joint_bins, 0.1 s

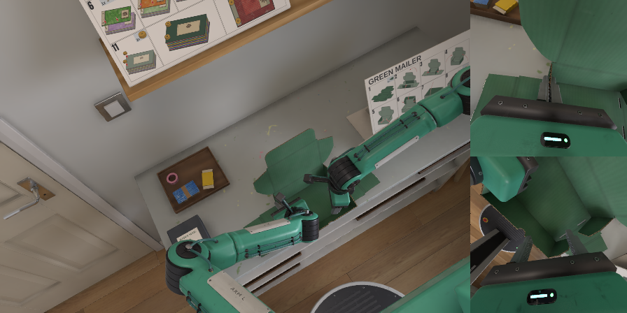R joints 84 27 -112 112 72 -68 27, 472 -63 99, 4 3 -100, 89 -46 2, 71. L joints 75 25 -121 109 16 -75 115, 563 85 53, 70 2 -71, 3 -100 0, 2. Torso joints 731. Base. Camera 181 282 1186, 48 -12 -87, -47 -87 -14

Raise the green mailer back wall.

130 126 125 130 128 129 118 164 128 128 128 128 128 128 128 1 128 128 128 128
